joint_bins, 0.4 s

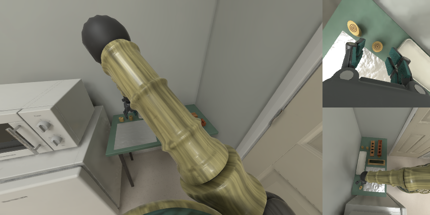R joints 129 -15 -13 93 -134 27 -38, 880 -188 794, 30 3 -95, 8 -100 0, 65. Torso joints 512. Head -31 35. Camera 126 -45 1377, 70 -42 -58, -51 -86 0

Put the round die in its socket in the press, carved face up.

119 128 128 126 134 120 128 147 128 128 128
